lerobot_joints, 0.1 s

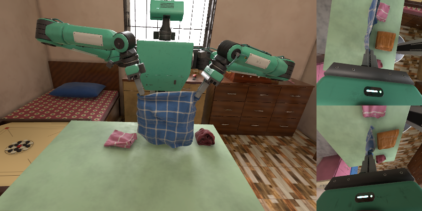R joints 116 45 -102 120 -65 69 -19, 470 -104 1076, -1 31 -95, -100 -1 0, 2. L joints 89 55 -73 123 108 -77 -21, 468 138 1074, 1 -47 -88, -100 0 -1, 2. Torso joints 604. Base. Camera 1165 -44 1320, -92 2 -40, 0 100 4
{"right_j1.pos": 115.8, "right_j2.pos": 44.7, "right_j3.pos": -101.9, "right_j4.pos": 120.0, "right_j5.pos": -65.1, "right_j6.pos": 69.4, "right_j7.pos": -19.0, "right_grip.pos": 2, "left_j1.pos": 89.3, "left_j2.pos": 54.6, "left_j3.pos": -73.1, "left_j4.pos": 122.9, "left_j5.pos": 108.0, "left_j6.pos": -77.1, "left_j7.pos": -20.8, "left_grip.pos": 2, "t1.pos": 604.1, "forward.pos": 0.0, "left.pos": 0.0, "turn_left.pos": 0.0}

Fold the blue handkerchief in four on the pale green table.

{"right_j1.pos": 114.4, "right_j2.pos": 44.0, "right_j3.pos": -103.8, "right_j4.pos": 118.6, "right_j5.pos": -66.9, "right_j6.pos": 67.7, "right_j7.pos": -20.6, "right_grip.pos": 0, "left_j1.pos": 87.3, "left_j2.pos": 54.3, "left_j3.pos": -74.0, "left_j4.pos": 121.3, "left_j5.pos": 106.1, "left_j6.pos": -76.1, "left_j7.pos": -23.0, "left_grip.pos": 0, "t1.pos": 604.1, "forward.pos": 0.0, "left.pos": 0.1, "turn_left.pos": 0.0}
